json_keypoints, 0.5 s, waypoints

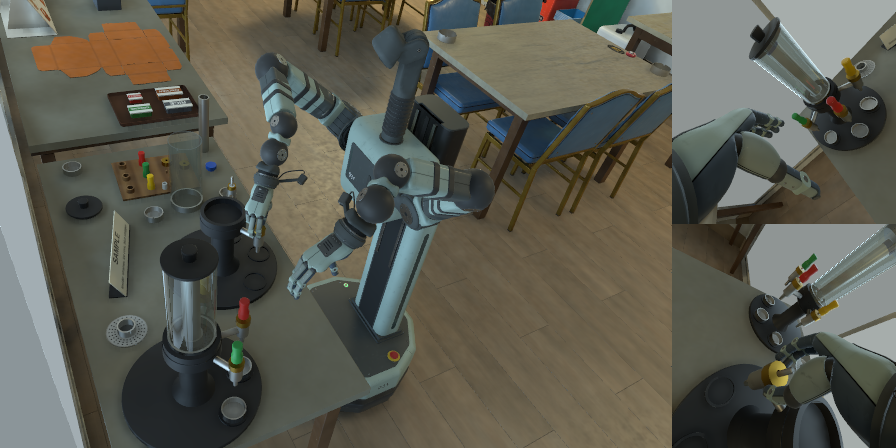R 461 61 961, 0 1 -100, 71 70 0, 34, tips 10 16 104, 21 63 105, 5 63 105, -8 36 47. L 501 400 1140, 0 -1 -100, -100 -6 0, 81, tips 13 10 103, 18 -89 104, 3 -89 105, -11 -90 102. Base. Camera 919 996 1939, -45 -60 -66, -87 47 16
{"right": {"points": [461.5, 59.8, 1081.3, 441.8, 41.8, 961.2, 480.3, 79.7, 961.4], "thumb": [9.9, 16.2, 104.1], "index": [20.6, 63.3, 105.3], "middle": [5.0, 62.5, 104.9], "ring": [-8.2, 36.0, 46.9]}, "left": {"points": [501.5, 401.1, 1260.1, 451.1, 397.5, 1140.2, 551.6, 403.1, 1140.0], "thumb": [12.6, 10.3, 103.3], "index": [17.7, -89.0, 104.3], "middle": [3.4, -89.5, 105.3], "ring": [-10.6, -90.1, 102.1]}, "base": [0.0, 0.0, 0.000]}

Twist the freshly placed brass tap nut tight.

{"right": {"points": [462.6, 59.0, 1080.6, 441.8, 36.1, 960.6, 482.0, 82.9, 960.6], "thumb": [12.1, 11.1, 104.1], "index": [20.5, 65.7, 105.3], "middle": [5.0, 66.9, 104.9], "ring": [-8.2, 34.1, 54.6]}, "left": {"points": [501.7, 400.8, 1260.0, 451.4, 397.3, 1140.1, 551.8, 402.9, 1140.0]}, "base": [0.1, -0.2, -0.001]}
